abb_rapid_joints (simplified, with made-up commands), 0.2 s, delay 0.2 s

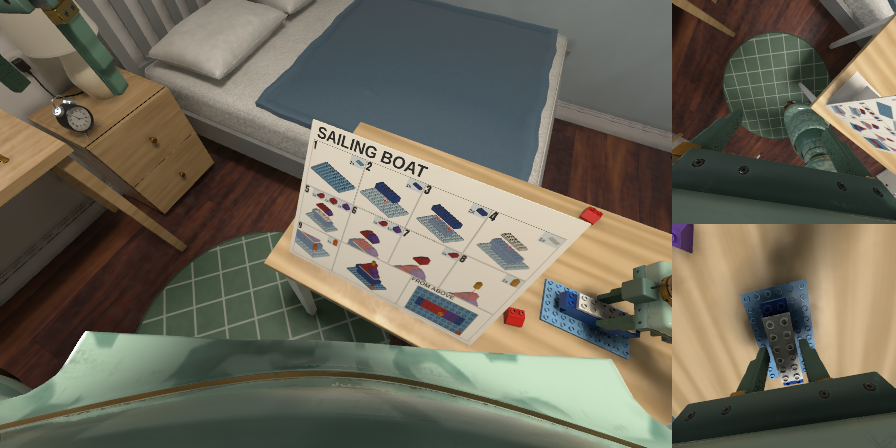R joints 65 104 -97 119 92 -60 -30, 256 -505 56, -1 0 -100, -91 41 1, 42. L joints 135 66 -102 112 158 -129 94, 420 327 380, 0 0 -100, 0 -100 0, 110. Torso joints 283. Base. Camera 153 2 564, 46 2 -89, 5 -100 0
T_ROB_R: MoveAbsJ [65.1,103.7,-96.6,118.8,92.2,-60.4,-29.9], v10, fine, tool0;
T_ROB_R: g_MoveTo 41.9;
T_ROB_L: MoveAbsJ [134.8,65.6,-102.0,111.8,157.9,-129.5,93.8], v10, fine, tool0;
T_ROB_L: g_MoveTo 110.0;
Set_torso [283.1];
Set_base [0.0,0.0,0.0];

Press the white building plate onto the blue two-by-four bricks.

T_ROB_R: MoveAbsJ [65.4,106.1,-94.0,120.8,94.9,-63.3,-30.2], v80, fine, tool0;
T_ROB_L: MoveAbsJ [134.8,65.6,-102.0,111.8,157.8,-129.4,93.7], v10, fine, tool0;
Set_base [0.0,0.1,0.0];
